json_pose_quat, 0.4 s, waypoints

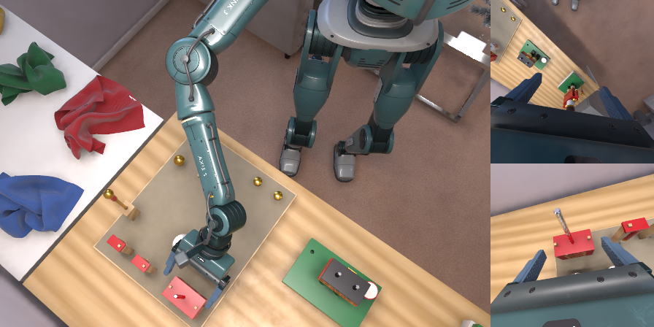R 660 -395 871, 61 -35 -71, -50 -86 0, 106. L 513 205 1315, 0 0 -100, 0 100 0, 110. Base. Camera 685 -266 1767, -34 -4 -94, -10 99 0
{"right": {"position": [0.660, -0.395, 0.871], "rotation": [0.099, 0.894, -0.240, 0.366], "gripper": 0.106}, "left": {"position": [0.513, 0.205, 1.315], "rotation": [0.001, 0.000, 1.000, 0.000], "gripper": 0.110}, "base": [0.000, 0.000, 0.000]}

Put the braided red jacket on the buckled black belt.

{"right": {"position": [0.667, -0.398, 0.867], "rotation": [0.099, 0.893, -0.240, 0.367]}}
